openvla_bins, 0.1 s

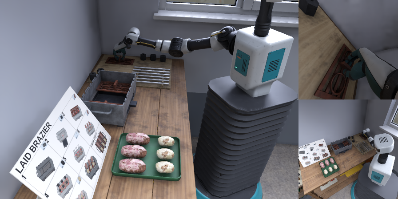R -210 -300 1697, -1 66 75, -99 -8 6, 19, tips 15 30 124, 24 64 125, 7 63 125, -10 40 66, -21 39 60. Base. Camera 1561, 3 -82 -57

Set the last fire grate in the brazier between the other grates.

128 128 128 128 128 128 32 128 129 128 128 127 128 128 126 128 128 128 128 128 128 128 128 128 128
